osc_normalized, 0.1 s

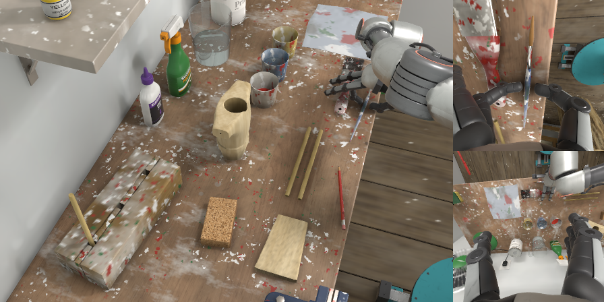R 591 -282 440, 0 0 -100, 0 100 0, 126, tips 0 -75 145, 23 74 147, 0 74 147, -23 74 147. L 507 -162 3, 19 -1 -98, -98 9 -19, 18, tips 0 18 128, 23 -103 129, 0 -17 131, -23 -103 129. Camera 503 870 1009, 23 -59 -77, -94 -33 -2

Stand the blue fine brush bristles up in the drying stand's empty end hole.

[0.000, 0.000, 0.000, 0.000, 0.000, 0.000, -1.00, 0.000, 0.000, 0.000, 0.000, 0.000, 0.000, 0.000, 0.000, 0.000, 0.000, 0.000, 0.000, 0.000, 0.000, 0.000, 0.000, 0.000, 0.000, 0.76, 0.000, -0.009, 0.007, 0.000, 0.000, 0.000, 0.000, 0.018, 0.000, 0.000, 0.000, 0.000]
